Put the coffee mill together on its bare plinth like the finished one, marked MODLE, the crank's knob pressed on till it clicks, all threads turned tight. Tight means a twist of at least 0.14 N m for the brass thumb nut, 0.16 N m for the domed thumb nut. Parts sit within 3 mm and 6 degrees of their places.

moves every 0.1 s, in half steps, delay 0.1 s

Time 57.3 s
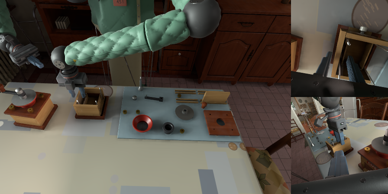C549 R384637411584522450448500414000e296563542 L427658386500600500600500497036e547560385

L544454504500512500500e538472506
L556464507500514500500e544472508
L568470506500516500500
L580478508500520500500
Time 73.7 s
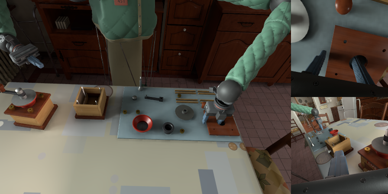C549 R384637411584522450448500414000e295564541 L585678364500600500600500498063e656572455

hold
hold
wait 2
L500478502e500488500
L496458502e500478500
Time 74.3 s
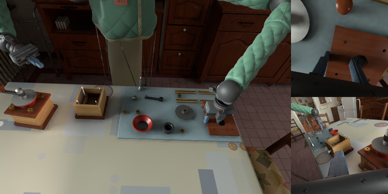C549 R384637411584522450448500414000e295564541 L585678364500600500600500498046e656572455

L484448503e496478494
L470452508e493482490
L453460510e489486481
L437466511e482490469
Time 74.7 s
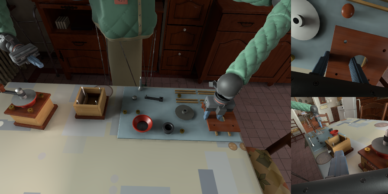C549 R384637412584522450448500414000e295563541 L581669365500600500600500498046e656567455

L417468512e474488457
L403482517e467494446
L391482518e459496438
L393480516e455494436
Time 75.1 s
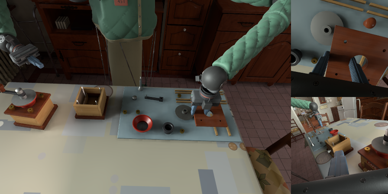C549 R384637411584522450448500414000e295564541 L563663367500600500600500498046e651565447

L391484518e452494433
L395484518e449496435
L395484518e444496433
L393482518e436498430
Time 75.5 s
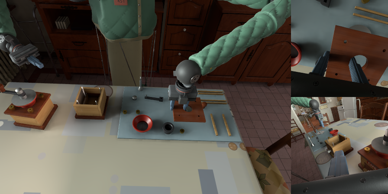C549 R384637411584522450448500414000e295563541 L539660371500600500600500498046e641563433

L391482518e432500430
L393484518e428500432
L389482516e424498432
L391484518e415500433
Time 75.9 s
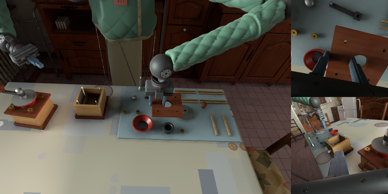C549 R384636411584522450448500414000e295563541 L515657374500600500600500498046e627562418

L393484518e413502437
L393482518e413502441
L393482518e407502443
L393484518e407502447
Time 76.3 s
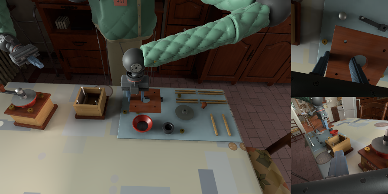C549 R384637411584522450448500414000e295563542 L491654378500600500600500498046e609561405

L393482518e403502451
L391482518e400500455
L393482516e396500458
L399484517
